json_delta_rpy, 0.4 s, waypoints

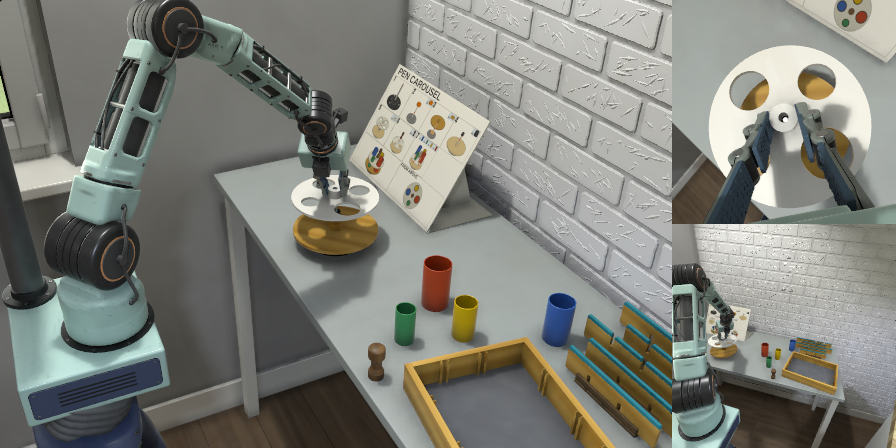R 569 290 153, 33 42 -85, 80 -59 2, 30. Base. Camera -19 -1025 958, 35 77 -53, 91 -41 0

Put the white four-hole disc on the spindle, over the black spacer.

{"arm": {"position": {"x": 0.1, "y": 0.3, "z": -27.8}, "rotation": {"roll": 0.0, "pitch": -0.1, "yaw": 0.0}, "grip": 0.16}, "base": {"forward": -0.2, "left": 0.1, "turn_left": 0.0}}
